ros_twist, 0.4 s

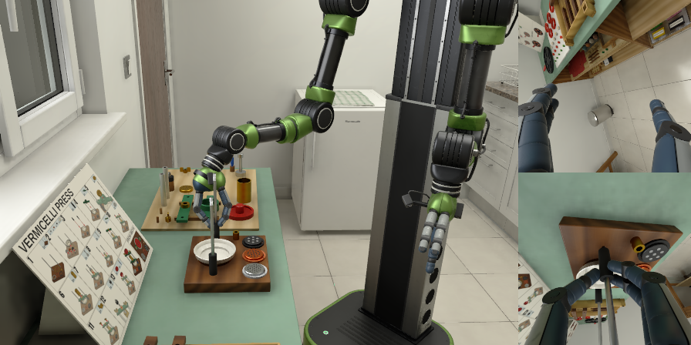R 637 -173 93, 19 43 -88, -88 47 4, 10, tips 0 -14 146, 12 13 146, -12 15 147. L 473 364 168, 67 24 -70, -66 -24 -71, 126, tips 0 75 145, 12 -74 147, -12 -74 147. Base. Camera 1292 731 683, -62 -69 -37, -74 67 1

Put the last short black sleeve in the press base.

right_twist: {linear: {x: 0.000, y: -0.001, z: -0.024}, angular: {x: 0.00, y: 0.00, z: 0.00}}
right_gripper: {position: 0.000}
right_thumb: {thumb_x: 0.000, thumb_y: 0.000, thumb_z: 0.000}
right_index: {index_x: 0.000, index_y: 0.000, index_z: 0.000}
right_middle: {middle_x: 0.000, middle_y: -0.004, middle_z: -0.001}
left_twist: {linear: {x: 0.000, y: 0.000, z: 0.000}, angular: {x: 0.00, y: 0.00, z: 0.00}}
left_gripper: {position: 0.126}
left_thumb: {thumb_x: 0.000, thumb_y: 0.000, thumb_z: 0.000}
left_index: {index_x: 0.000, index_y: 0.000, index_z: 0.000}
left_middle: {middle_x: 0.000, middle_y: 0.000, middle_z: 0.000}
cmd_vel: {linear: {x: 0.000, y: 0.000}, angular: {z: 0.000}}
